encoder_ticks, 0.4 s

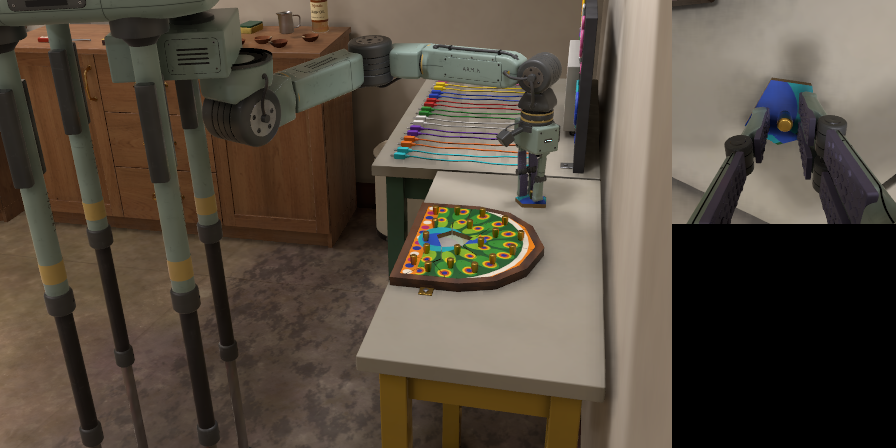R joints -53 93 90 86 -93 -90 -54, 794 98 31, 0 0 -100, -36 93 0, 24. Torso joints 616. Base. Camera 447 -1404 707, -4 90 -44, 100 2 -5
1450,3105,3071,3022,993,1022,1430,24,616,0,0,2048

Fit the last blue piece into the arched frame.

1450,3105,3070,3022,992,1022,1430,0,616,0,0,2048
